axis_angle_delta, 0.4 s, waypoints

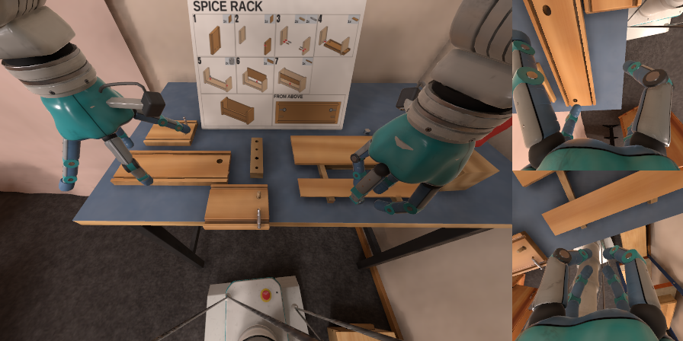R 270 -193 104, 0 -1 -100, -94 -35 1, 26, tips 0 -20 123, 20 0 123, 0 20 123, -20 0 123. L 362 179 116, 3 -1 -100, -83 -56 -2, 87, tips 0 53 123, 96 0 109, 0 -48 123, -92 0 112. Base. Head -5 52. Camera 151 -6 331, 61 -5 -79, -9 -100 0

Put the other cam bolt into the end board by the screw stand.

right position: 0.0 0.0 0.0; gripper: 2.6; thumb: 0.0 0.0 0.0; index: 0.0 0.0 0.0; middle: 0.0 0.0 0.0; ring: 0.0 0.0 0.0
left position: -3.9 -10.1 -2.8; rotation: -0.03 -0.02 1.00 27.5; gripper: 5.7; thumb: 0.0 -1.3 -0.2; index: 0.0 0.0 0.0; middle: 0.0 1.9 -1.3; ring: -0.4 0.0 -0.4
base: 0.0 0.0 0.0
head: -0.1 0.1
